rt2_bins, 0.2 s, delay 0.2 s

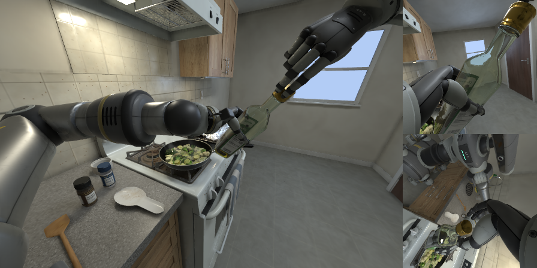R 540 19 431, 36 53 -77, -92 36 -18, 53, tips 13 7 104, 20 72 105, 5 72 105, -8 34 55, -18 33 50. L 598 96 308, 46 -59 -66, -86 -10 -50, 59, tips 13 -3 106, 17 -77 107, 3 -71 107, -10 -74 102, -24 -75 92. Head 28 22. Camera 223 44 441, 82 43 -37, 47 -88 0

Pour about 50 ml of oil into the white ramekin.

0 128 128 128 128 128 128 88 128 128 128 128 128 128 128 128 128 128 128 128 128 128 128 128 128 128 128 128 128 117 128 128 128 128 128 128 128 128 128 128 128 128 128 128 128 128 128
